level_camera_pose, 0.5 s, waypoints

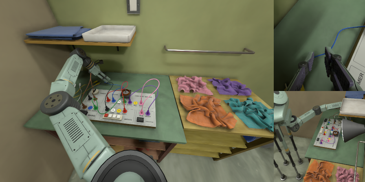R -249 438 615, 47 86 20, 40 -1 -92, 26. Base. Camera 513, 0 69 73, 100 0 0
R438610404547586520540499408026 B500500500

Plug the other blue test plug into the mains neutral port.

R435617410510599499489500401026
